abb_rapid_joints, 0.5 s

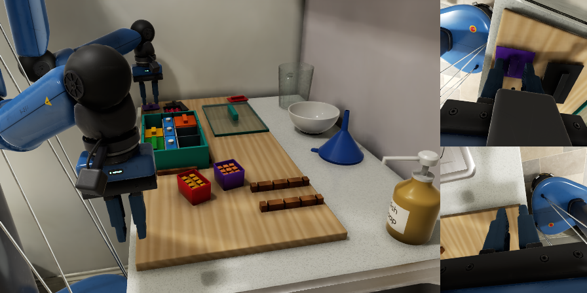R joints 40 -7 125 0 -114 -130, 310 -408 111, 4 -4 -100, -100 0 -4, 17. L joints 26 -11 117 0 -106 72, 337 338 51, 0 0 -100, 99 13 0, 29. Torso joints 831. Base. Camera 369 -827 445, 16 88 -45, 98 -18 -2
T_ROB_R: MoveAbsJ [39.9,-7.5,125.1,0.0,-114.5,-129.9], vmax, fine, tool0;
T_ROB_R: g_MoveTo 17.5;
T_ROB_L: MoveAbsJ [25.6,-10.6,116.8,0.1,-106.4,71.7], vmax, fine, tool0;
T_ROB_L: g_MoveTo 29.5;
Set_torso [830.6];
Set_base [0.0,0.0,0.0];

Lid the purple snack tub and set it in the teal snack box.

T_ROB_R: MoveAbsJ [39.8,-7.5,125.1,-0.1,-114.5,-129.9], vmax, fine, tool0;
T_ROB_L: MoveAbsJ [25.6,-11.1,114.9,0.1,-103.9,71.7], vmax, fine, tool0;
T_ROB_L: g_MoveTo 0.5;
Set_base [-0.1,-0.1,0.0];
